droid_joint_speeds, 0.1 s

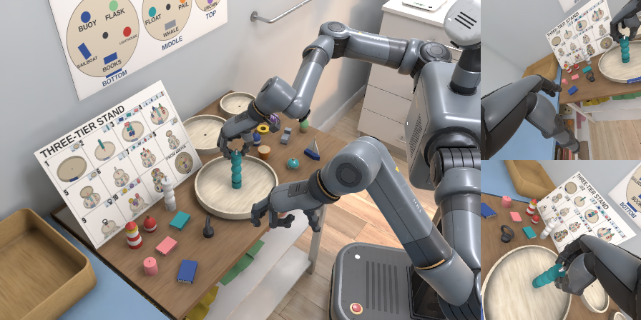R joints 93 30 -79 94 60 -75 79, 600 122 148, 0 0 -100, 98 18 0, 20, tips 10 28 122, 25 66 124, 6 63 122, -13 41 58. L joints -9 73 47 129 83 -97 24, 422 435 265, 0 0 -100, -100 0 0, 96, tips 17 13 122, 29 -106 123, 6 -107 125, -13 -40 67. Torso joints 543. Base. Camera 393 1018 970, 16 -72 -68, -98 -21 0

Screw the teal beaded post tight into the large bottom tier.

[0.00, 0.01, -0.01, 0.07, -0.09, -0.02, 0.12, 0.96, 0.000, 0.000, 0.000, 0.000, 0.000, 0.000, 0.000, 0.000, 0.000, 0.000, 0.000, 0.000, -0.01, -0.02, 0.01, 0.00, 0.00, 0.00, -0.02, 0.00, 0.000, 0.000, 0.000, 0.000, 0.000, 0.000, 0.000, 0.000, 0.000, 0.000, 0.000, 0.000, 0.000, 0.000, 0.000, 0.00]
